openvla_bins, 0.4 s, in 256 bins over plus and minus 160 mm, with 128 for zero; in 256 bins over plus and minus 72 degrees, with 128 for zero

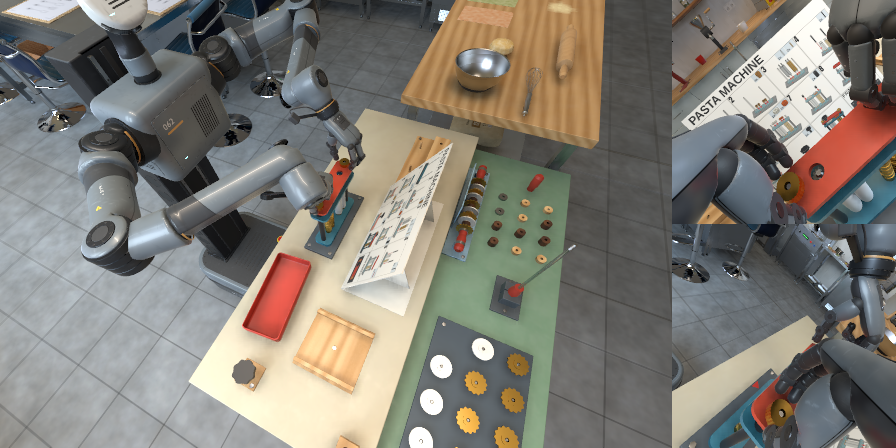R -51 -55 797, 5 53 85, 16 -84 52, 34, tips 17 23 123, 26 73 124, 6 74 124, -13 40 66. L 24 -186 874, 4 54 84, -83 -45 32, 39, tips 17 -19 124, 26 -77 125, 6 -73 124, -13 -40 66. Base. Camera 857, -5 -53 -85

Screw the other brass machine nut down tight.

128 129 129 128 121 116 95 128 125 128 128 128 128 128 127 128 128 128 129 128 129 130 128 117 110 98 128 128 128 128 134 128 128 128 128 128 128 128 128 128 128
